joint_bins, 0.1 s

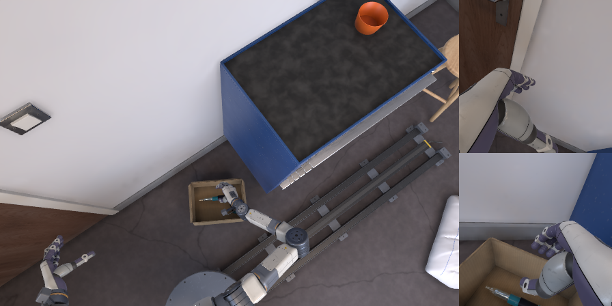R joints 0 74 -42 100 -20 -17 132, 487 -406 260, 34 40 -85, 89 -42 16, 51, tips 15 14 124, 21 80 125, 4 80 126, -12 81 122, -28 82 109. L joints 124 31 -61 89 80 -97 115, 525 71 980, 37 -70 -61, -83 -55 13, 96, tips 15 12 123, 21 -106 124, 4 -106 125, -13 -107 122, -28 -104 102. Torso joints 202. Base. Camera 304 -342 1924, 20 -14 -97, -58 -82 0

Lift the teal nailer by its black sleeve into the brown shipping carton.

129 129 127 128 124 128 133 135 128 128 128 128 128 128 128 128 128 128 127 128 128 128 128 128 128 128 128 128 128 128 255 128 128 128 128 128 128 128 128 128 128 128 128 128 128 128 128 128 128 128
